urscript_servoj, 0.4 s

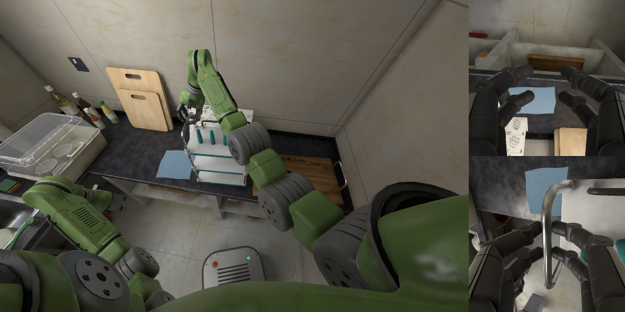R joints -20 53 34 26 156 122 -92, 672 107 423, 11 37 -92, -23 -89 -39, 7, tips 19 -11 146, 18 12 147, -18 12 146, -18 -11 146. L joints 44 -28 74 68 141 136 -16, 397 434 247, 22 -6 -97, 26 96 0, 32, tips 18 24 146, 18 -24 147, -18 -24 146, -18 24 146. Torso joints 833. Base. Camera 106 -9 892, 57 -9 -81, -16 -99 0
servoj([-0.3562, 0.9326, 0.5863, 0.4602, 2.7247, 2.1376, -1.6066]) # right
rq_move(241) # right
set_thumb([0.019, -0.011, 0.146]) # right
set_index([0.018, 0.012, 0.147]) # right
set_middle([-0.018, 0.012, 0.146]) # right
set_ring([-0.018, -0.011, 0.146]) # right
servoj([0.7648, -0.4920, 1.2896, 1.1937, 2.4576, 2.3666, -0.2759]) # left
rq_move(190) # left
set_thumb([0.018, 0.024, 0.146]) # left
set_index([0.018, -0.024, 0.147]) # left
set_middle([-0.018, -0.024, 0.146]) # left
set_ring([-0.018, 0.024, 0.146]) # left
set_torso([0.833])
set_base([0.000, 0.000, 0.0000])

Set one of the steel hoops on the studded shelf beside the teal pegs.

servoj([-0.3568, 0.9266, 0.5840, 0.4641, 2.7280, 2.1319, -1.6033]) # right
rq_move(255) # right
set_thumb([0.019, -0.001, 0.143]) # right
set_index([0.018, -0.001, 0.141]) # right
set_middle([-0.018, -0.001, 0.141]) # right
set_ring([-0.018, 0.002, 0.141]) # right
set_ring([-0.018, 0.023, 0.146]) # left
set_base([0.000, 0.000, -0.0001])
